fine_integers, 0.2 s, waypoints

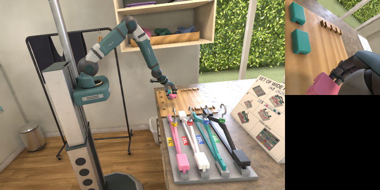R 603 101 98, 9 -18 -98, 91 42 0, 38, tips 15 19 124, 22 72 125, 4 73 125. Base. Camera 169 -946 603, 18 90 -39, 97 -24 -10
60315,10146,9781,15994,24997,-1553,3828,1499,1902,12447,2162,7199,12549,428,7261,12519,0,0,0

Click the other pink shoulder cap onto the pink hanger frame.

57519,4255,10639,18191,24003,-1369,2341,1512,2557,12366,2140,6722,12474,432,7108,12496,-20,-1,5
